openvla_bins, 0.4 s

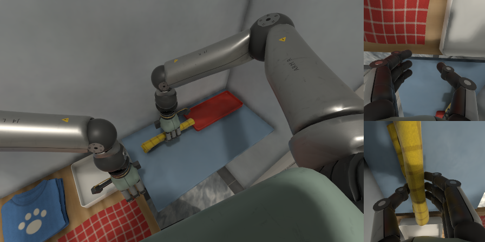R -53 64 732, 0 61 79, 55 66 -51, 21, tips 0 -34 145, 23 6 147, 0 5 147, -23 4 147. L -180 230 600, 0 61 79, -53 -67 51, 50, tips 0 35 145, 23 -33 147, 0 -33 147, -23 -33 147. Base. Head -23 52. Camera 705, 0 -61 -79

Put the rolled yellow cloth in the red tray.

163 82 114 128 128 128 12 128 128 128 128 128 128 128 128 128 128 128 128 128 128 128 128 128 128 101 128 128 128 128 128 128 128 128 128 128 128 128 128 128 128 128 128
